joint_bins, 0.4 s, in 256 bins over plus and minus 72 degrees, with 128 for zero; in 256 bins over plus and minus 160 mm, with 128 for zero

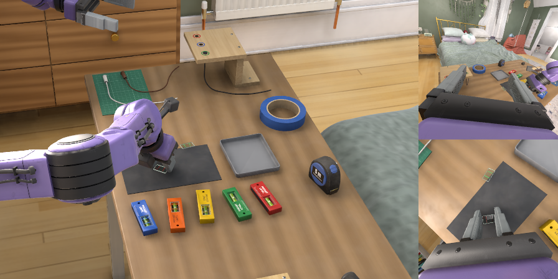R joints 109 27 58 103 76 44 18, 530 -2 21, 31 37 -88, 77 -64 0, 29. L joints 78 107 99 137 -44 -2 132, 497 282 241, 85 -52 -10, -53 -85 -5, 94. Torso joints 636. Camera 282 -1146 1038, 23 74 -63, 96 -27 4

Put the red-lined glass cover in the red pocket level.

128 132 129 109 138 135 118 73 128 128 128 128 128 128 128 255 128
